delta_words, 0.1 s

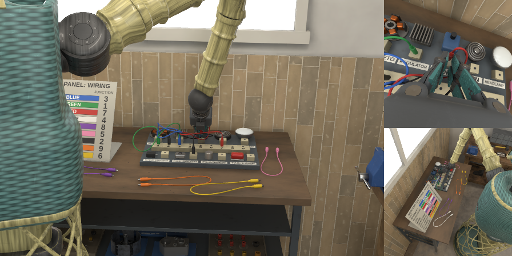R 47 694 1842, 4 74 67, 100 0 -6, 11. Base. Camera 775, 1 35 94, 100 -2 0

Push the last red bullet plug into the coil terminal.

R right 0 tipaway 0 close 11 B500500500
